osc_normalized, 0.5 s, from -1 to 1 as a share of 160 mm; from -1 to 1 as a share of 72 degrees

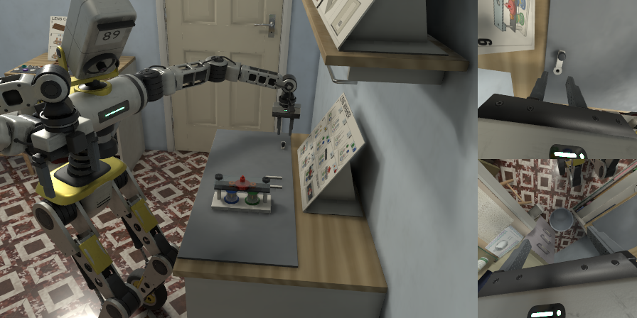R 278 -292 1080, 0 0 -100, 0 100 0, 110. L 383 644 828, 0 0 -100, -94 -34 0, 35. Base. Camera 922 -746 1539, -41 76 -50, 87 49 2

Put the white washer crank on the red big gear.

[0.000, 0.000, 0.000, 0.000, 0.000, 0.000, -1.00, 0.001, 0.006, -0.237, 0.000, 0.000, 0.000, 0.35, 0.000, 0.000, 0.000]
